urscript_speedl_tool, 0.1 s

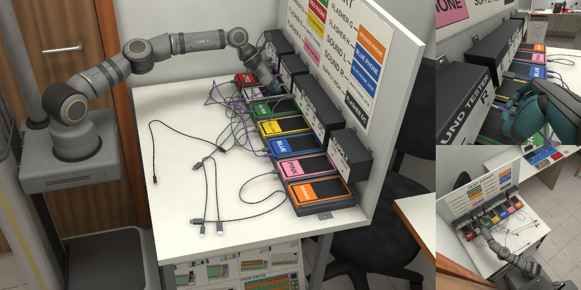R 190 843 1279, 61 74 30, 15 27 -95, 0, tips 15 30 91, 16 46 92, 5 37 55. Base. Camera 1760, -1 65 76, 100 1 0

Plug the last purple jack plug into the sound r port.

speedl(in_tool([0.000, 0.000, 0.000, 0.00, 0.00, 0.00]), a=5)
rq_move(255)
set_thumb([0.000, 0.000, 0.000])
set_index([0.000, 0.000, 0.000])
set_middle([0.000, 0.000, 0.000])
set_base([0.000, 0.000, 0.00])
